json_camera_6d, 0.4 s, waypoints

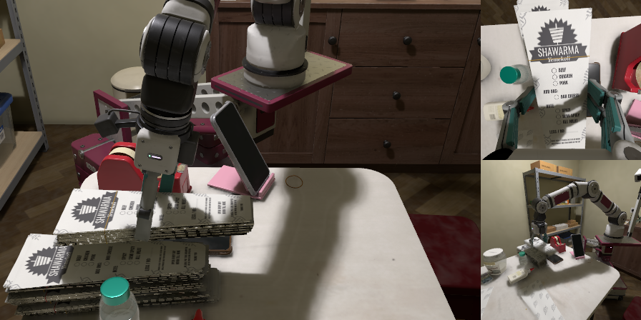R -129 71 716, -22 81 54, 6 -54 84, 84. Camera 574, 1 -84 -54
{"arm": {"position": [-0.129, 0.071, 0.716], "rotation": [-0.974, -0.215, -0.069, 0.061, -0.543, 0.837], "gripper": 0.084}}

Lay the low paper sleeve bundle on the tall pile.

{"arm": {"position": [-0.190, 0.105, 0.711], "rotation": [-0.972, -0.227, -0.056, 0.078, -0.541, 0.837], "gripper": 0.080}}
